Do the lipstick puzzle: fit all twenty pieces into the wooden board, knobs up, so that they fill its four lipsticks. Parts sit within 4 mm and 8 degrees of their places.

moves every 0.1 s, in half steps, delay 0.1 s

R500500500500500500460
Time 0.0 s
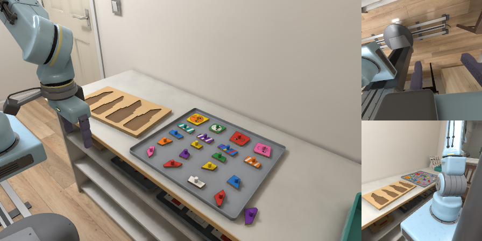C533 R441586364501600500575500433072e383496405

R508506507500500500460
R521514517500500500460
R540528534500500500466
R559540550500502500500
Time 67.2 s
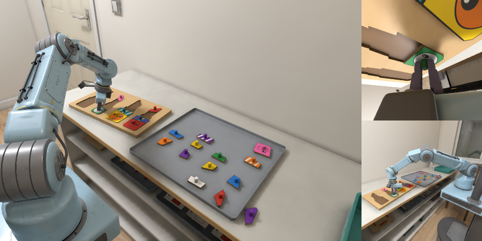C533 R411651501473596494521500402011e410563435

hold
R499502502498500499515
R499502504
hold
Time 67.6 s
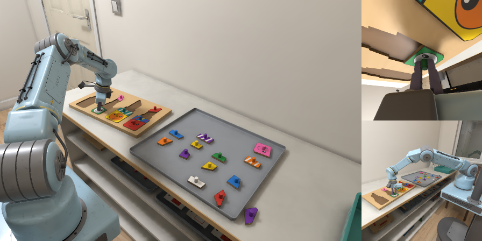C533 R411651501473596494521500402012e410563435

hold
hold
hold
hold
R499472502
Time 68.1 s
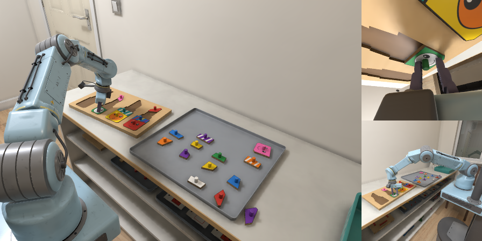C533 R411652502473596494521499402026e410564435

R506448502500502500500
R532444489501512498500
R563460472501522498500
R591476457501534496500
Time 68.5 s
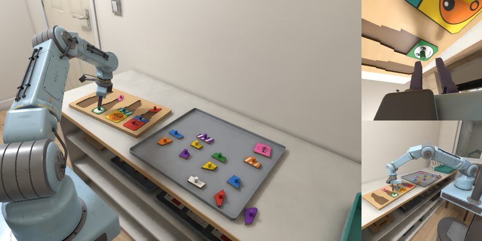C533 R415642500473596496515500401026e411557433

R610490447500542496500e523450481
R616498443500546496500
R617500444500546494500
R617498444499546493500
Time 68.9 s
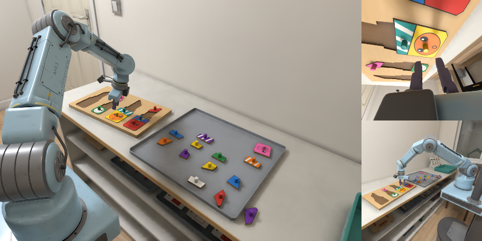C533 R439640489476597504483500401026e416546429

R615500445498544495500
R616500443498544495500
R616500443498546495500
R616500443496546494500e541500499
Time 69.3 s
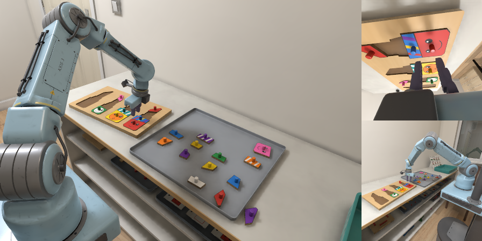C533 R464640476483598510451500413026e425541427

R616500443495546496500e544506503
R616500443497544497500e551508503
R616500443497544497500
R616502443495546496500
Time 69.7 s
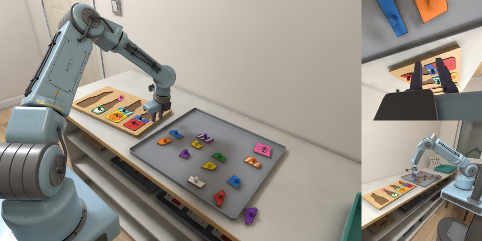C533 R490640464489599512424500434026e436541427

R616500443495546496500
R616500441495544496500
R614500442494544498500
R615502441494546498500
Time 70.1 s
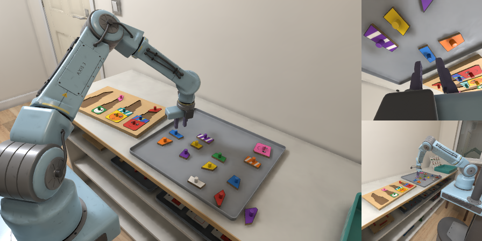C533 R515640451496599511407500464026e449545427

R616500441496546499500e569538495
R616500441496546499500
R614500442494546500500
R615500441494544500500
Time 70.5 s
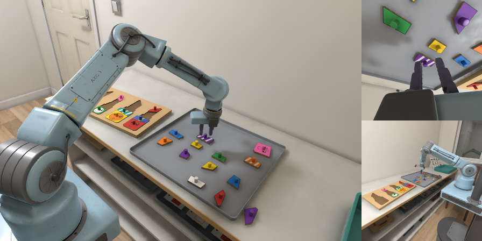C533 R540640438499600508400500499026e465553426

R615502441496544500500
R614502442496544500500
R609502443496544500500
R596510448496546500500
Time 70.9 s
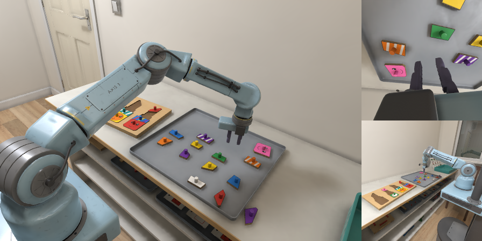C533 R565640425500600503405499532026e485563419

R579522459496544500500
R551532475496538500500
R524532488497528501500
R507520499500514500500
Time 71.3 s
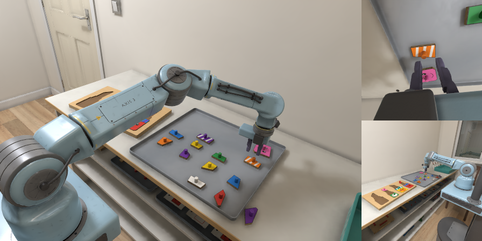C533 R580645417500600500420500560026e500575410

hold
R500500500
hold
R500502500
R500512500
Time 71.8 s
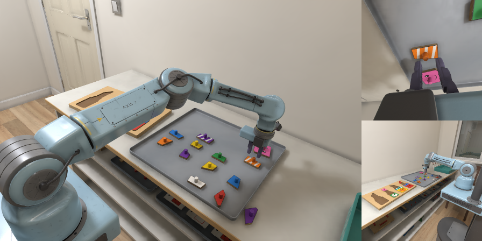C533 R580647417500600500422500562026e501578409

R503522499
R503526499
R502526501500500500495e502522501
R499520502e496520505
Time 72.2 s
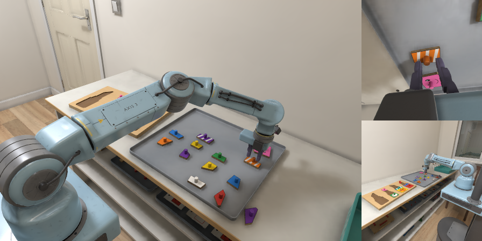C533 R581652417500600500422500562026e502580409

R497514503e493512506
R497506503e499502502
hold
R500500500
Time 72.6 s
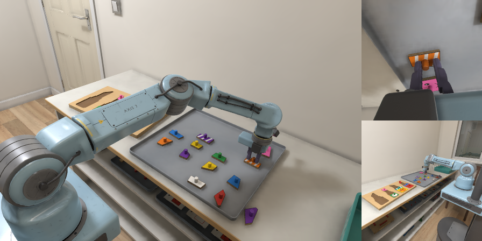C533 R580654417500600500422500562021e501583410

R500500500500500500479
hold
hold
hold
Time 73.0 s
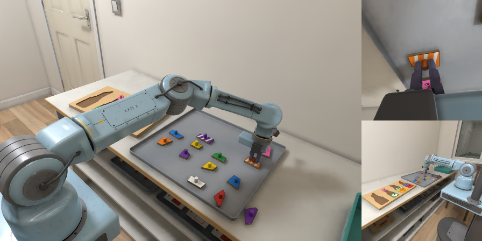C533 R580654417500600500422500562012e502583410

hold
hold
hold
hold
R500476500
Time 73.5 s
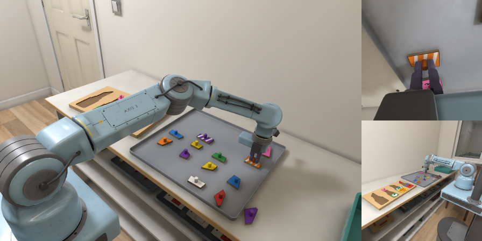C533 R580654417500600500422500562011e502583410

R495452502500498500500
R478438511500484500500
R457438526498468499500
R424452545498452499500
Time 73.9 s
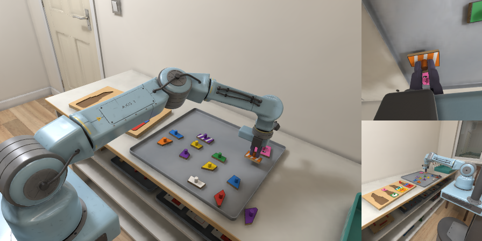C533 R578646418500600500419500558011e499577411

R397474558498440499500
R386490564498434499500e398446554
R383498565498434499500
R383502565497436501500
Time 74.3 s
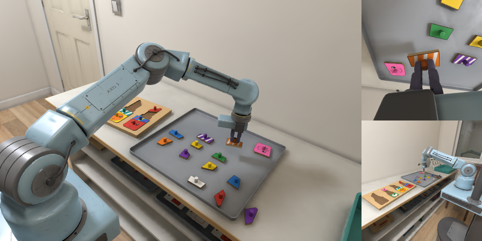C533 R558639430501600500402501520011e480563422

R383500565497436501500
R383500565496434500500
R383500565496434499500
R383500565497436501500
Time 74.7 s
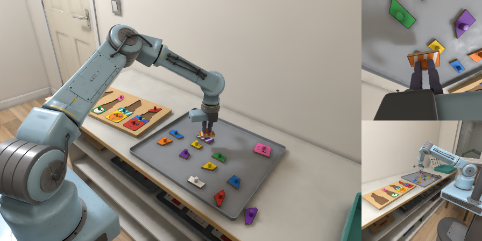C533 R533639444502600498404502471011e460553428

R383498565497436501500e417476508
R386500564497436501500
R385500566497436501500
R385500566496436500500
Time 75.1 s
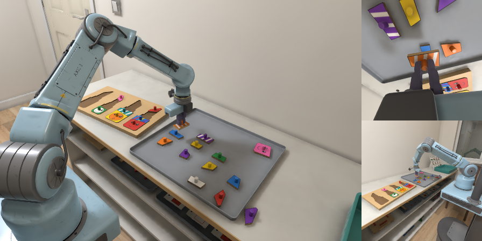C533 R508639458503600498429501429011e442547429

R385500566496436500500
R383500565497436501500
R383500565497436501500
R386500564496436500500
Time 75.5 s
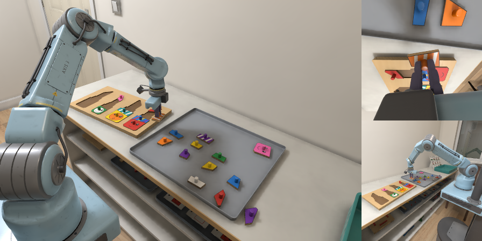C533 R482639472504600497472498404011e428544429

R385502566496434500500e445512502
R383502565497436501500e448518505
R383502565497436501500e455522505
R385500566496436500500
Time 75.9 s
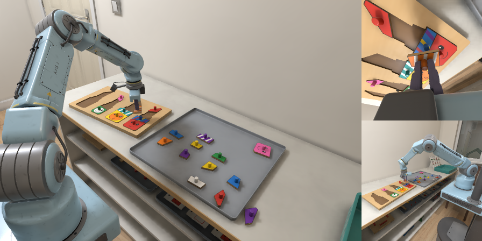C533 R457639487506600497520496402011e417546429

R386500564495436502500
R386502564495436502500
R389504561497438503500
R408514551497448501500
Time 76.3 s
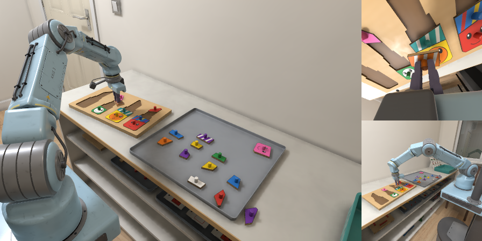C533 R432639501507600496564492424011e410554432

R431526537497460501500
R461534521499476502500
R489534506
R502522501
